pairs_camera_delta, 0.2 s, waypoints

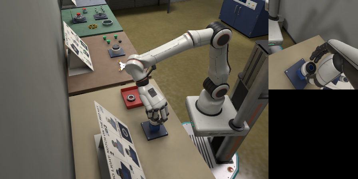R 111 135 1006, 2 74 67, 64 50 -58, 54, tips 21 28 176, 33 104 178, 9 104 178, -14 58 93, -31 56 84. Base. Camera 904, -2 -74 -67

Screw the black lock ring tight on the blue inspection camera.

position x=+0 y=+0 z=+0 rotation rx=+0.0 ry=+0.3 rz=+0.3 grip=-10 thumb thumb_x=+0 thumb_y=+7 thumb_z=+0 index index_x=+0 index_y=-9 index_z=+0 middle middle_x=+0 middle_y=-8 middle_z=+0 ring ring_x=+0 ring_y=+0 ring_z=+0 little little_x=+1 little_y=+0 little_z=-1 | base forward=+0 left=+0 turn_left=+0.0
